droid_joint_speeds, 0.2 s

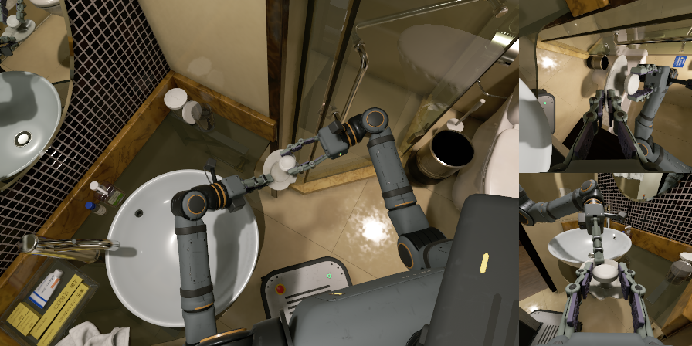R joints 10 -2 90 77 -98 99, 452 14 224, -11 97 -22, 99 11 0, 42. L joints -9 19 117 70 -80 27, 426 92 195, 23 -80 -55, 13 -53 84, 5. Torso joints 773. Camera 164 139 966, 35 -5 -94, -25 -97 -5

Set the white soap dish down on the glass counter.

[-0.02, -0.10, -0.11, -0.11, 0.03, -0.13, 0.69, 0.00, 0.00, 0.00, 0.00, 0.00, 0.00, 1.00, 0.000]
